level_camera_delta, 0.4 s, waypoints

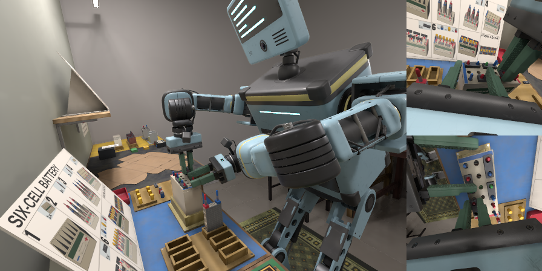R -80 255 632, 0 100 0, -90 0 -44, 13. L -57 264 572, -96 22 -19, -20 -3 98, 49. Base. Camera 408, -2 22 98, 100 10 0

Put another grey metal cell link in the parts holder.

R464477535500500500487 L501513499497500494501
